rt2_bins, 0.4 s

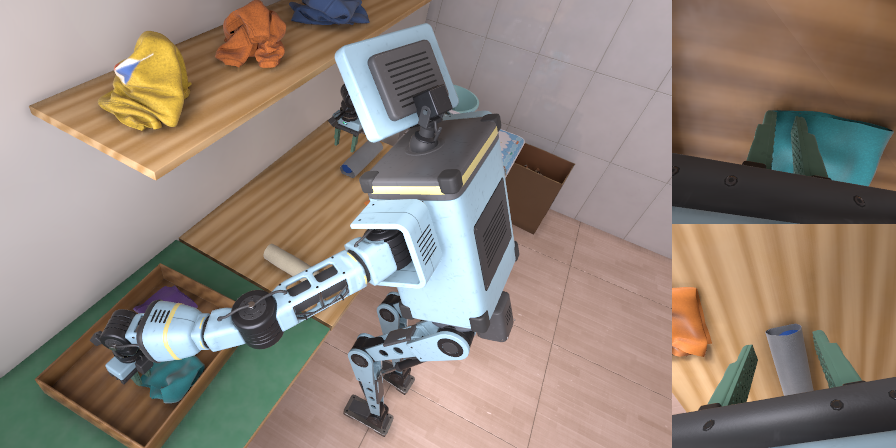R 491 -328 163, 0 0 -100, 100 1 0, 59. L 471 688 25, -1 -1 -100, 2 -100 1, 18. Base. Camera -138 975 1149, 31 -65 -69, -85 -51 10

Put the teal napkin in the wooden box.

0 128 128 128 128 128 128 118 128 128 122 128 128 128 214 128 128 128
